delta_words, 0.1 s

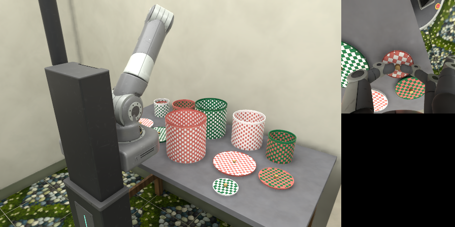R -244 682 1220, 0 100 0, -94 0 -35, 11, tips 0 -20 158, 30 121 161, 0 15 160, -30 119 162. Base. Camera 718, -1 41 91, 100 3 0

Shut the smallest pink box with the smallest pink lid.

R right 8 up 24 away 18 tipaway 0 close 3t500501500i500500500m500498500r500501499 B500500500
